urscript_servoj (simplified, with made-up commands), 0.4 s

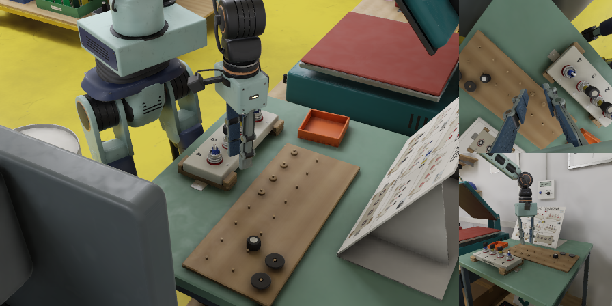R joints -7 38 -25 94 18 53 77, 549 -94 120, -1 -1 -100, -98 19 1, 35. Torso joints 443. Base. Camera 1208 -640 771, -62 49 -61, 63 78 -1
servoj([-0.1304, 0.6552, -0.4289, 1.6319, 0.3119, 0.9333, 1.3494])
rq_move(191)
set_torso([0.443])
set_base([0.000, 0.000, 0.0000])

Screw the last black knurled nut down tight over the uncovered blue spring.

servoj([0.1033, 0.8233, -0.2103, 1.2680, 0.1752, 1.0682, 0.5610])
